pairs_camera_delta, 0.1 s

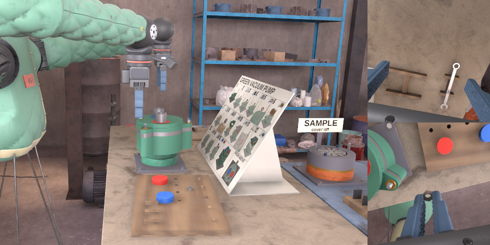R -118 -27 1006, -3 98 22, 13 22 -97, 12. L -86 -141 1448, -3 97 22, -17 -22 96, 110. Camera 389, 3 -98 -22

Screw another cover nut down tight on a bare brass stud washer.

R: position x=-4 y=-25 z=+51 rotation rx=+0.2 ry=-1.9 rz=-0.3 grip=-5 | L: position x=+0 y=+0 z=+0
